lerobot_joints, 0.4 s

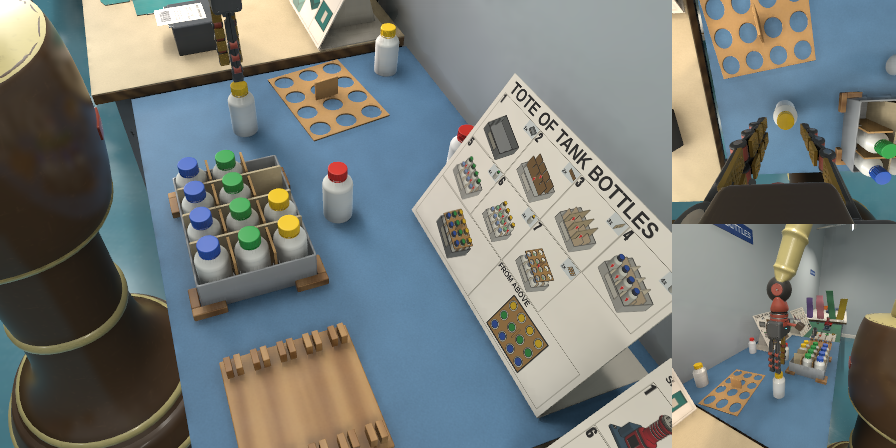R joints -15 11 54 95 0 18 17, 459 118 163, 0 0 -100, -1 -100 0, 53. Torso joints 377. Base. Camera 322 -855 777, 22 63 -75, 94 -34 0
{"j1.pos": -15.4, "j2.pos": 11.5, "j3.pos": 54.5, "j4.pos": 95.2, "j5.pos": -0.5, "j6.pos": 18.4, "j7.pos": 16.7, "grip.pos": 40, "t1.pos": 377.0, "forward.pos": 0.0, "left.pos": 0.0, "turn_left.pos": 0.0}

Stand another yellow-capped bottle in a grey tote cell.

{"j1.pos": -14.8, "j2.pos": 14.3, "j3.pos": 55.6, "j4.pos": 93.3, "j5.pos": 0.1, "j6.pos": 16.3, "j7.pos": 15.5, "grip.pos": 41, "t1.pos": 377.0, "forward.pos": 0.2, "left.pos": 0.1, "turn_left.pos": 0.0}
